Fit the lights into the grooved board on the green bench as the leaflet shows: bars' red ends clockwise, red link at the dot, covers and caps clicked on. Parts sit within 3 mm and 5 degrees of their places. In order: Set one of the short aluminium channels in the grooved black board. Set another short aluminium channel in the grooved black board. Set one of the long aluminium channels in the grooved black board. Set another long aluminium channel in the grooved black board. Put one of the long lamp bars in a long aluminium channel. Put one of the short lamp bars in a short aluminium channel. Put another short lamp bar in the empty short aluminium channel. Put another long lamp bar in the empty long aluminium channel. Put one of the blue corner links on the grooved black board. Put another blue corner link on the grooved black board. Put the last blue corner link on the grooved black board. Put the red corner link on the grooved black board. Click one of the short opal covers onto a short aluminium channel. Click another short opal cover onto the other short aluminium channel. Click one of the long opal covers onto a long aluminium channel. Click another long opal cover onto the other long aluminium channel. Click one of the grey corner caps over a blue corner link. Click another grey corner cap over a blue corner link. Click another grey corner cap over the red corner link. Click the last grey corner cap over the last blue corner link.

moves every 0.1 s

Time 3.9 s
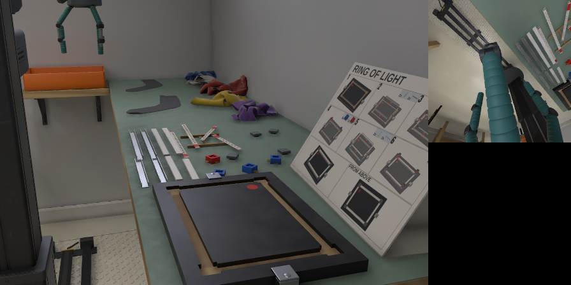C517 R401532574500600500596500528128e396438519

hold
B501500497
B502500488
B504500477
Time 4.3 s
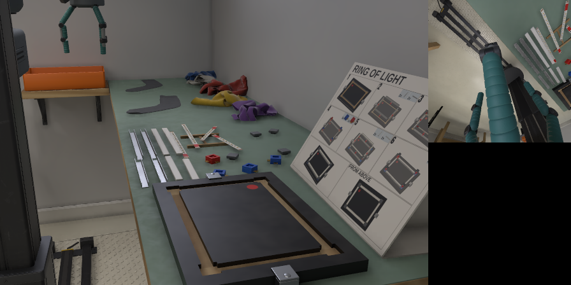C517 R405532574500600500597500526128e397438519

B507500465
B509501455
B511501446
B512501438
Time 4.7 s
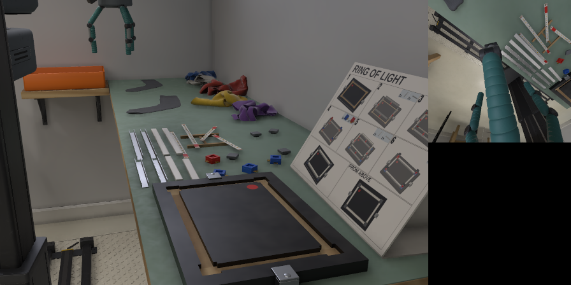C517 R428532575500600500599500511128e411438522

B513502432
B515503426
B515504424
B515505423
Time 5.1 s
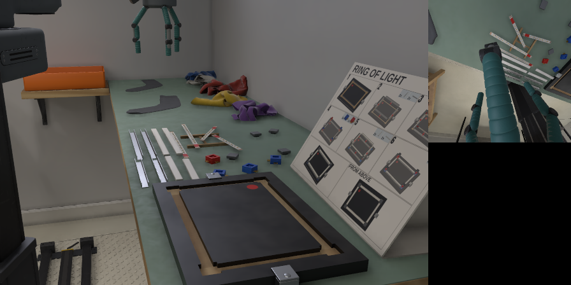C517 R462532570500600500599500489128e433438522

B514506424
B514507425
B513507429
B511506435
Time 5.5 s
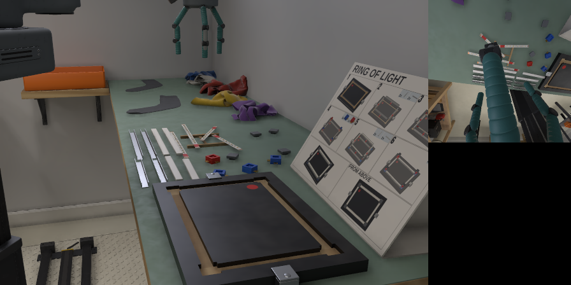C517 R492532558500600500594500467128e453438517

B509506442
B507506451
B506505462
B504504472
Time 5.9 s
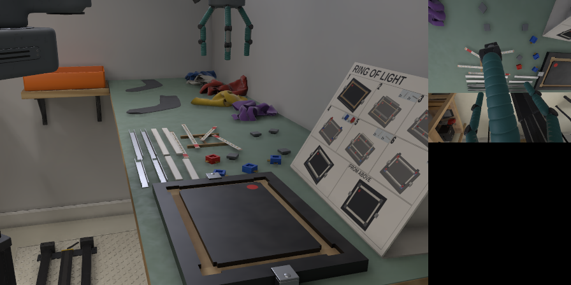C517 R508532546500600500589500454128e465438510

B502502484
hold
hold
hold
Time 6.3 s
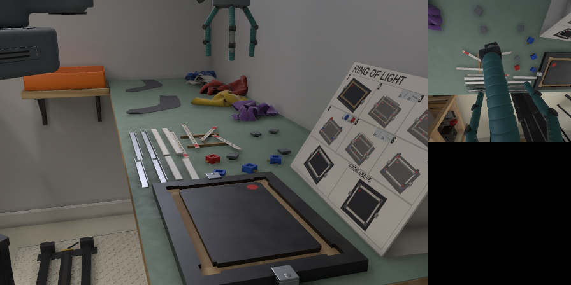C517 R510532544500600500588500453128e467438509

hold
hold
hold
hold
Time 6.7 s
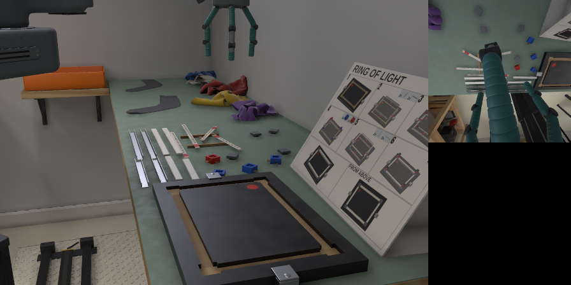C517 R510532544500600500588500453128e467438509

R497500493500501500460
R493499484500501500460
R488496470500502500460
R483493458500504500460
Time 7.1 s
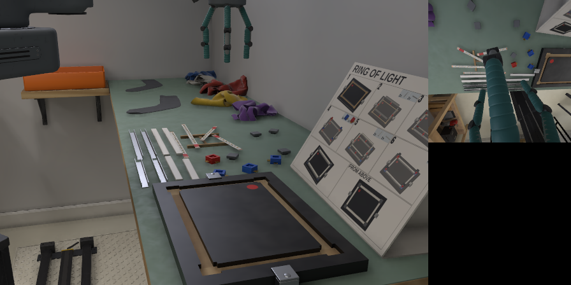C517 R507532537500600500587500451113e465433505

R480490449500505500460
R478488445500505500460
R477486444499505501460
R477484444499505501460
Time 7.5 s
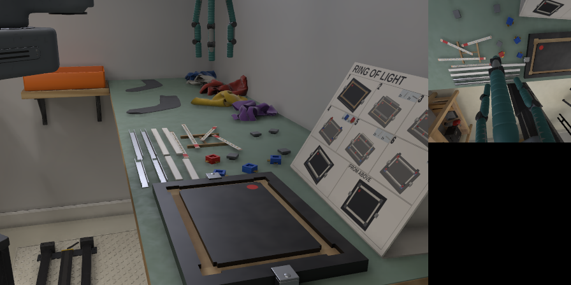C517 R497526511501600501583500444072e455419489

R478482445499505501460
R477480444499505502464
R478478444498505502500
R478477444498505501500
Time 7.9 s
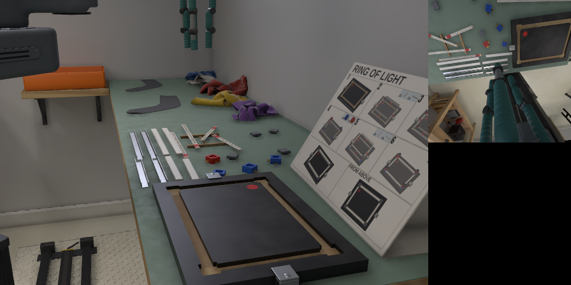C517 R488517487501600501578500438036e442412474

R478476444499505501500
R477474444499505502500
R479474446499505502500
R481476452499504502500
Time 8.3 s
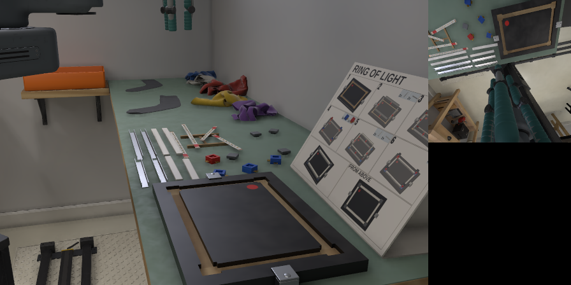C517 R480506463501600501574500432032e425410462

R486482465498503502500
R492489479
R497495491499501501500
R500498497
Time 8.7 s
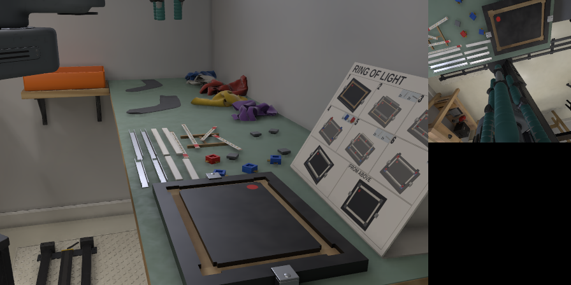C517 R477502455501600501572500431032e419411459

hold
R500499499499500501500
hold
hold
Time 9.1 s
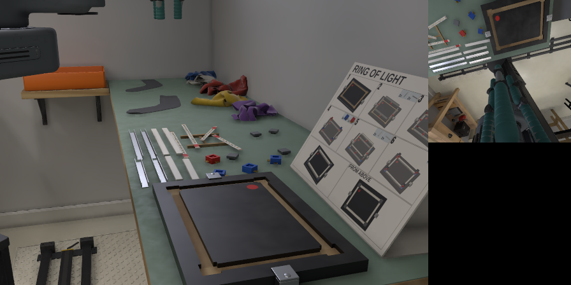C517 R477501455500600500572500431032e420411459

hold
R500503500
R500508500e500507503
R500513501e500514503
R500517501e499519501
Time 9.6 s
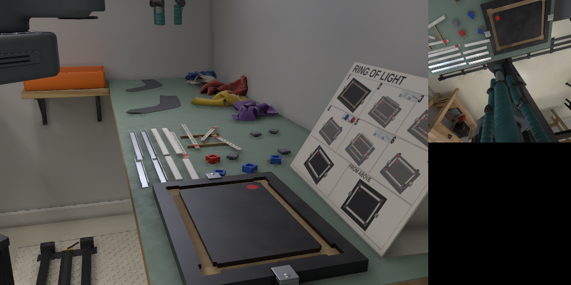C517 R477505455500600500572500431032e420414460

R500521500e500520500
R500525499e501520500
R500525500e501520500
R500521500e500520500
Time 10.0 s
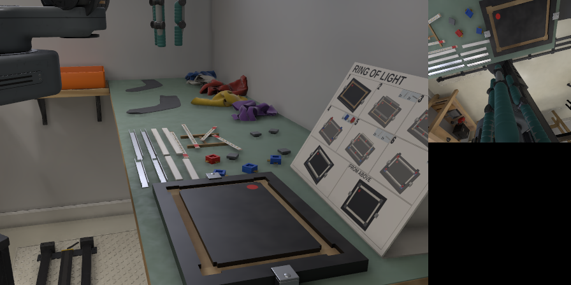C517 R477515455500600500572500431032e421423460

R500519500e500520500
R500520500e500520500
R500520500e500520500
R500520500e500520500
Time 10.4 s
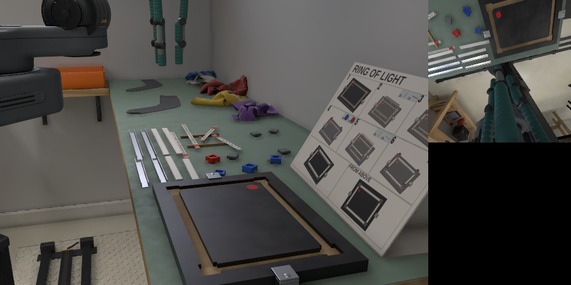C517 R477524455500600500572500431032e421432460

R500519500e499521500
R500520500e499521500
R500521500e500521500
R500520500e500521500
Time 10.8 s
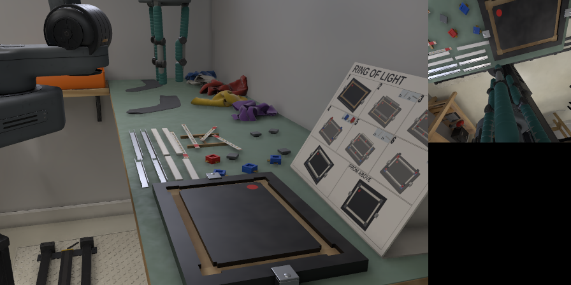C517 R477533455500600500572500431032e421441460

R500520500e500521500
R500522500e500521500
R500522500e500521500
R500521500e500521500
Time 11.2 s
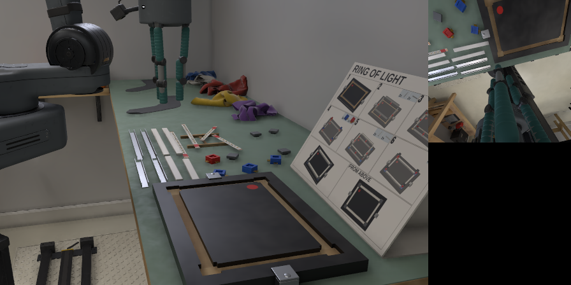C517 R477541455500600500572500431032e421450460

R500520500e499520500
R500519500e499520500
R500519500e499521500
R500519500e499521500
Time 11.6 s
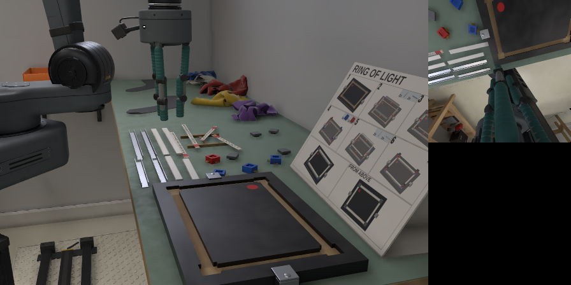C517 R477550455500600500572500431032e420459460

R500517500e499521500
R500512500e498518500
R500506500e499510500
hold
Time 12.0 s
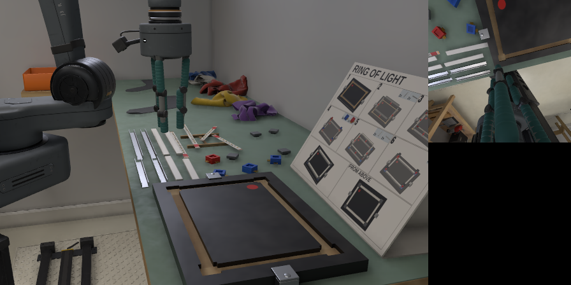C517 R476556455500600500572500431032e420467460

hold
R501502506500500500507
R502503514
R501508527
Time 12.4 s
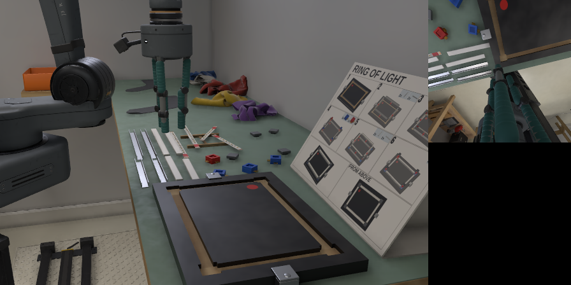C517 R477557458500600500572500431036e420466461

R499513538
R493520545
R487526546501499500496
R479531541e497499520
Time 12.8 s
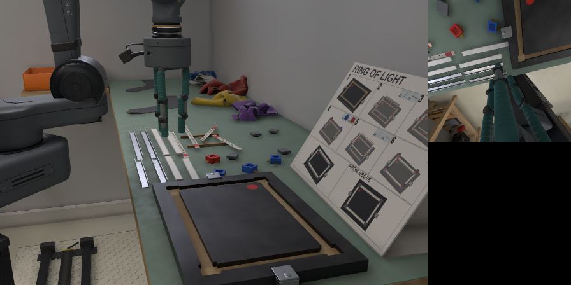C517 R474565476499600499572500431038e422465466

R473533533501500499500e493499526
R473528518e490499522
R477522505e490500520
R480518497e491501520
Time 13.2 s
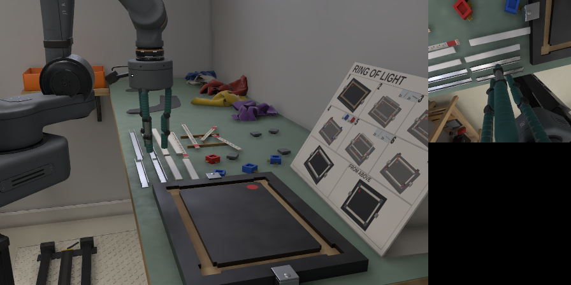C517 R462578485500600500572500431035e419465476

R480518497e492501517
R481516497e495502511
R485514496e496503506
R492508497e498502503
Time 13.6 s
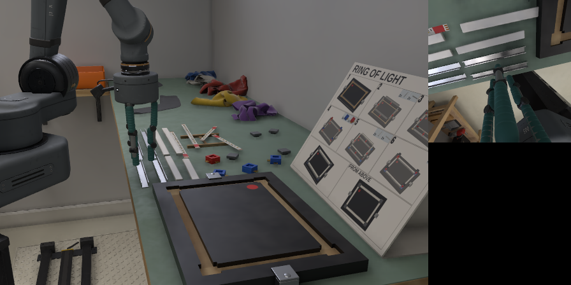C517 R455585483500600501572501431035e416466481

hold
hold
hold
R500506501
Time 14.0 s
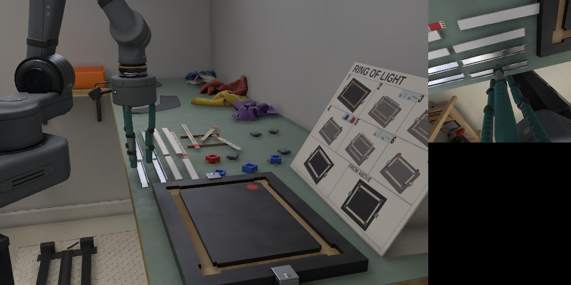C517 R454586483500600500573500431035e416466482

R499512501499499500500
R500512501
R500508501
R500505500
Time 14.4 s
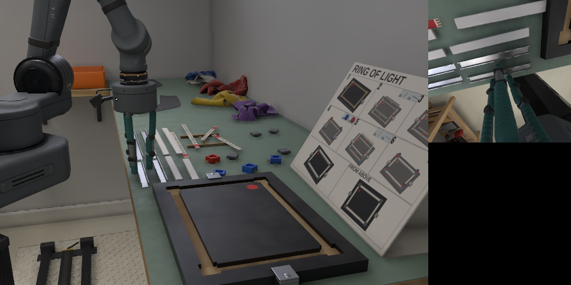C517 R454590483500600499573500432035e421467482

hold
R500501500
hold
R500500500500500500484
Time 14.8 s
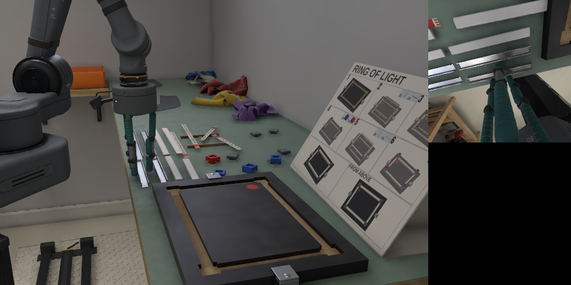C517 R454591483500600500573500432035e421467482

R500500500
hold
hold
hold
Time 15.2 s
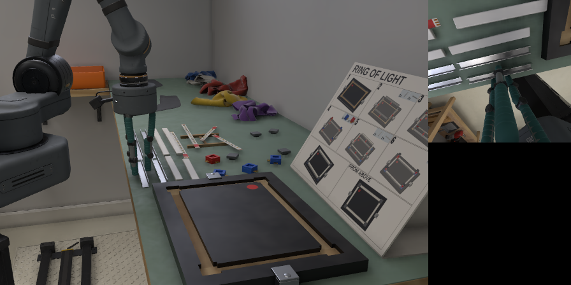C517 R454591483500600500573500432027e421467482

hold
hold
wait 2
R500500500500500500490
hold
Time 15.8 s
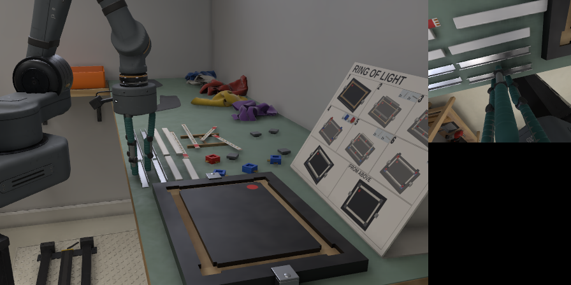C517 R454591483500600500573500432026e421467482

hold
hold
hold
R500490500e487499501
R501478500500501500500e476497501
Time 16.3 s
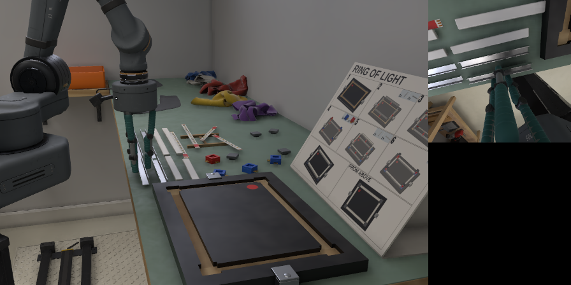C517 R454588483500600500573500432026e419467482

R506469502500504500500e476496501
R514468504501509501500e486498501
R528477506502517502500
R538489506502525501500
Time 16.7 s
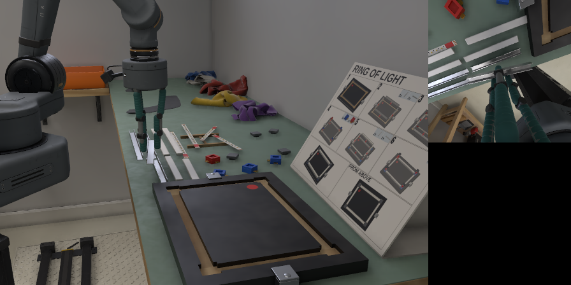C517 R460577485499600501563501422026e414466482

R541497498502530501500
R538499488503532501500
R534500478504533501500
R531500472503533501500
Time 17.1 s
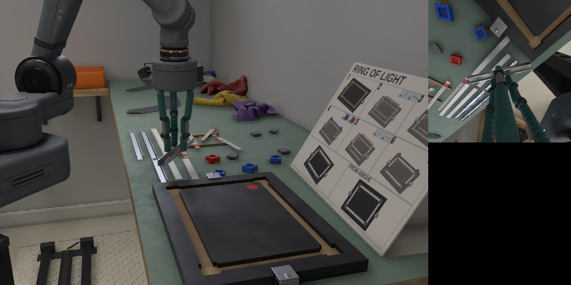C517 R478576479497600506513506401026e429469480

R530500470502532502500
R529500471502532502500
R530500473502532503500
R531501475502532503500
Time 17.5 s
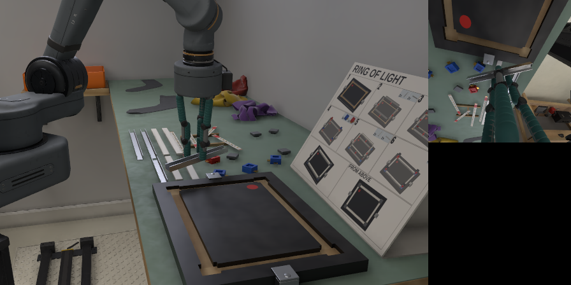C517 R490576469497599510470508405026e443472473

R530504476501530503500
R526508478501527503500
R518514483501520502500
R511518489501513501500
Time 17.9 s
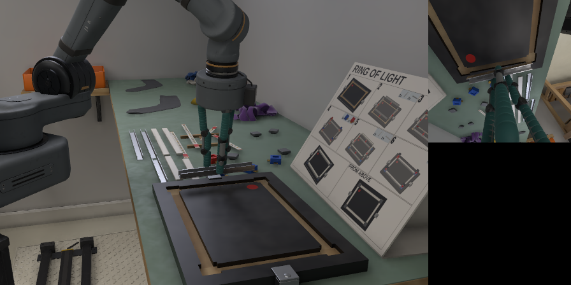C517 R502581459495599513433507426026e456477465

R505515495
R501509499
hold
hold
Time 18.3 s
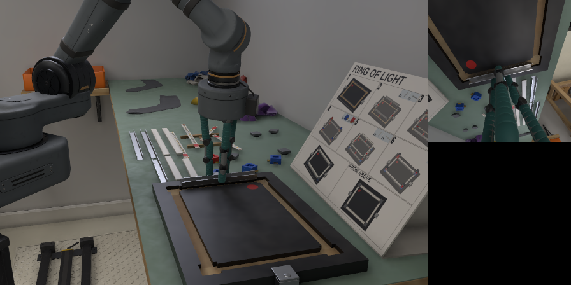C517 R503584459496599513432507427026e458479464

hold
R500500500500500500500
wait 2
R499501500
R499504499499500501500
R499505499
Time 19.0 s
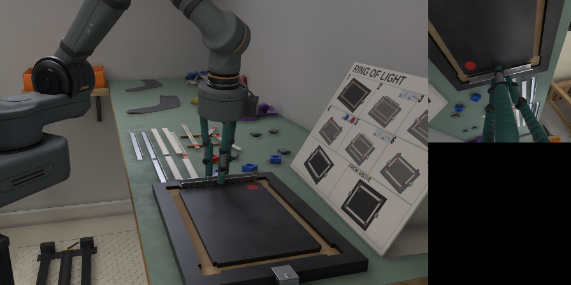C517 R502585458495599513431506427026e458480464

R500503499
R500501499499500500500
R499501500496500499500
R499502501493500498500
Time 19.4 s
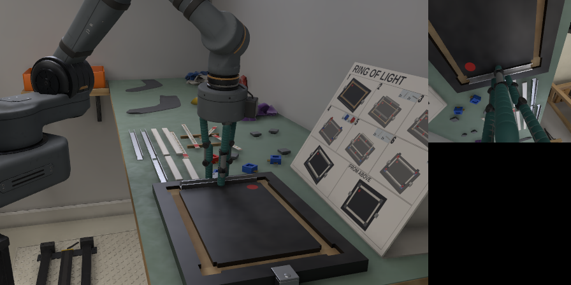C517 R502586458496600509432504427026e458480465

R499503501491500498500
R500503502492500498500
R501503502495500498500
R500502501
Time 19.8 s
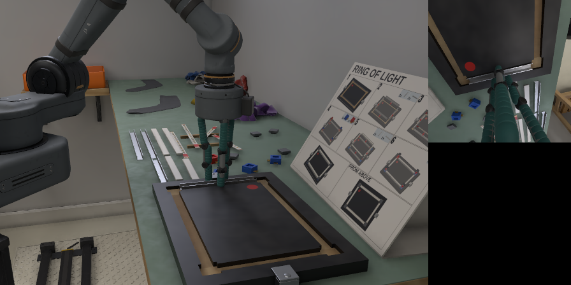C517 R502587459499600499432499427026e455480470

hold
hold
R500500500500500500510
hold
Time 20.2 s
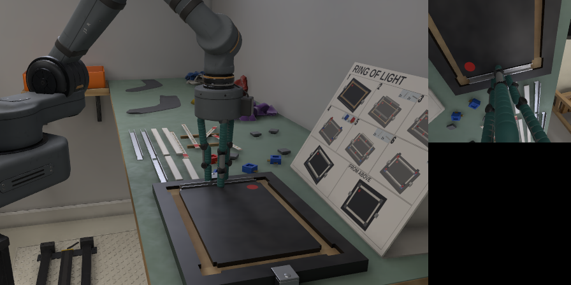C517 R502588459500600499432499427031e455480470

hold
hold
hold
hold
R500490500
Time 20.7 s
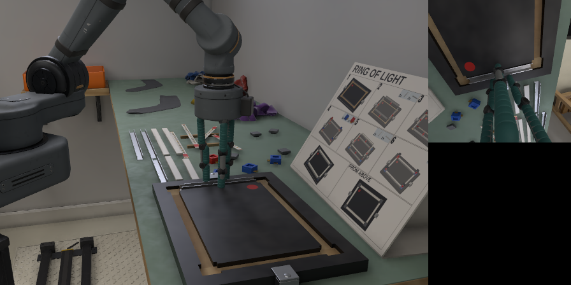C517 R502587459499600499432499427036e455480470

R500479500500500500496
R497475502500496500500
R492477506500491501500
R485485512500483501500
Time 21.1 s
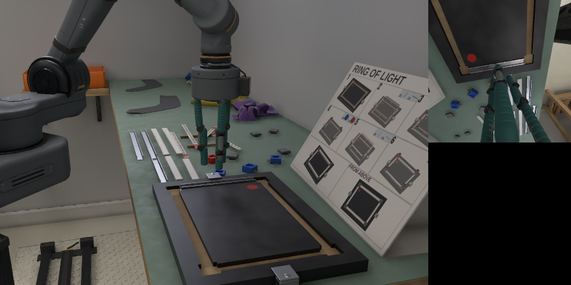C517 R500577461500600499439499421032e450475471

R479494516500475500500
R475498520501470500500
R474499521501469501500
R474500521500468501500
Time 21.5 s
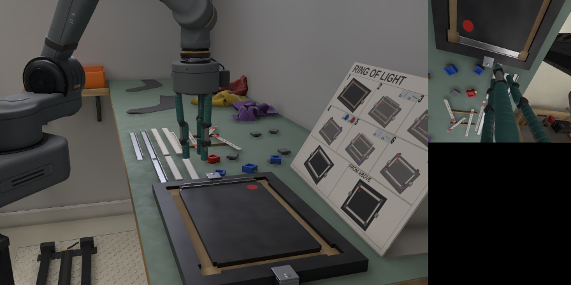C517 R489576469500600500480500402032e440471475

R473500521500467500500
R472500521500467500500
R473500521500468501500
R474500521500468501500
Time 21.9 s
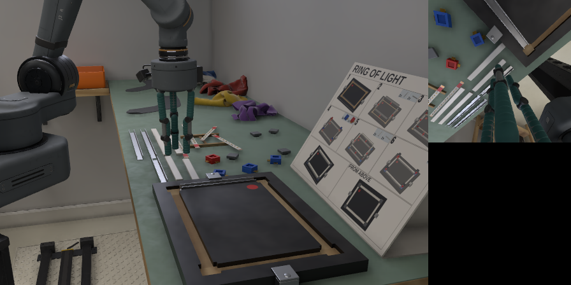C517 R476576478500600500530500405032e429468480

R474501521500468501500
R474505520500470501500
R477510518500472500500
R483517513500480500500
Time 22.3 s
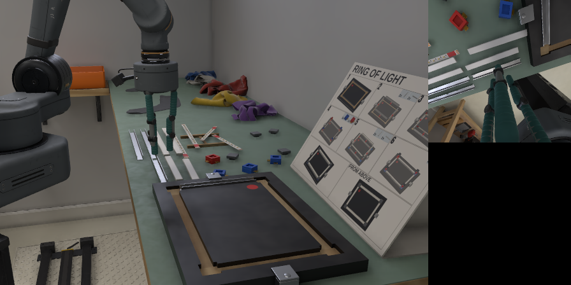C517 R467578485501600500565499424032e420467483

R490521508500488501500
R495517504501495501500
R499510501
R500504500500500500500
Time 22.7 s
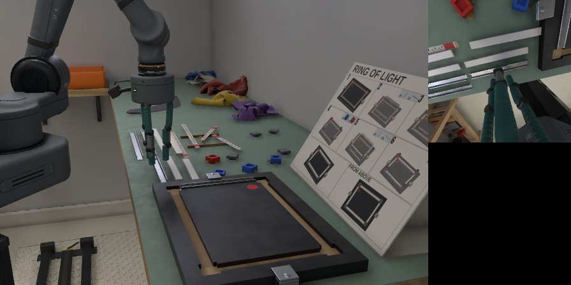C517 R464586487500600500573500431032e423468484

hold
hold
hold
hold
R500506500e501504501
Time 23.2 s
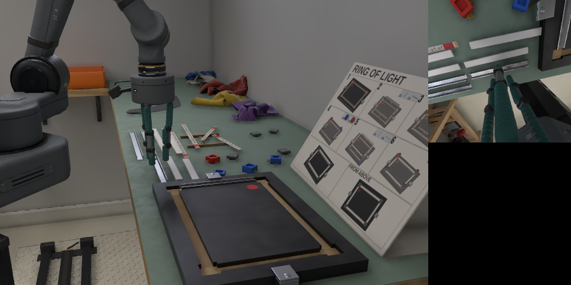C517 R464586487500600500573500432032e424468484

R500511500
R499512500
R500509499
R500506500
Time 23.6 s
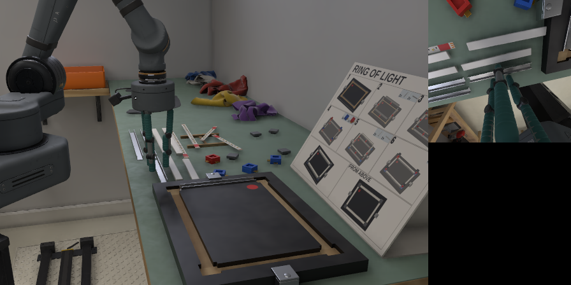C517 R464590487500600500573500432032e427471484

hold
hold
R501500500
R501500500500500500486
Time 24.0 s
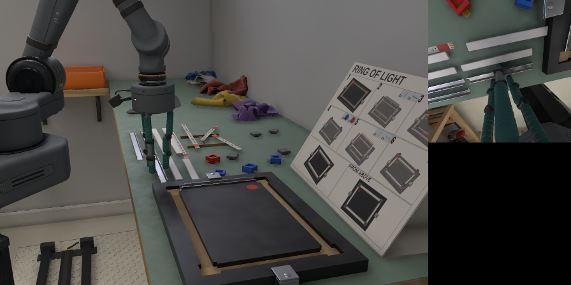C517 R464591487500600500573500432032e427471484

R500500500
hold
hold
hold
